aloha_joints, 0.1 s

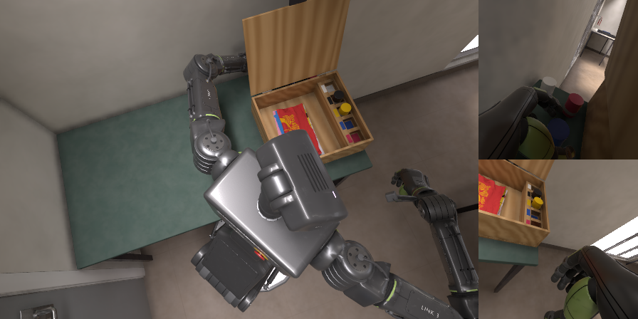R joints 66 81 -69 132 71 -57 25, 392 -248 213, 0 0 -100, 86 51 0, 38, tips 8 6 124, 21 62 125, 4 57 125, -12 58 122, -28 59 109. L joints 73 53 -119 58 27 32 124, 587 321 68, 11 -80 -59, -99 -14 1, 55, tips 15 -12 125, 23 -82 125, 6 -83 125, -10 -41 66, -21 -39 60. Torso joints 472. Base. Camera -105 -41 1194, 22 24 -95, 66 -75 -3
[1.276, 0.923, -2.072, 1.018, 0.465, 0.567, 2.163, 0.58, 0.015, -0.012, 0.125, 0.023, -0.082, 0.125, 0.006, -0.083, 0.125, -0.010, -0.041, 0.066, -0.021, -0.039, 0.060, 1.152, 1.406, -1.200, 2.310, 1.235, -0.987, 0.434, 0.39, 0.008, 0.006, 0.124, 0.021, 0.062, 0.125, 0.004, 0.057, 0.125, -0.012, 0.058, 0.122, -0.028, 0.059, 0.109, 0.472, 0.000, 0.000, 0.000]

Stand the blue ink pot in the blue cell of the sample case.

[1.275, 0.915, -2.070, 1.010, 0.466, 0.565, 2.167, 0.58, 0.015, -0.011, 0.125, 0.023, -0.082, 0.125, 0.006, -0.083, 0.125, -0.010, -0.041, 0.066, -0.021, -0.039, 0.060, 1.152, 1.406, -1.200, 2.310, 1.235, -0.987, 0.434, 0.39, 0.009, 0.007, 0.124, 0.021, 0.062, 0.125, 0.004, 0.057, 0.125, -0.012, 0.058, 0.122, -0.028, 0.059, 0.109, 0.472, 0.000, 0.000, 0.000]
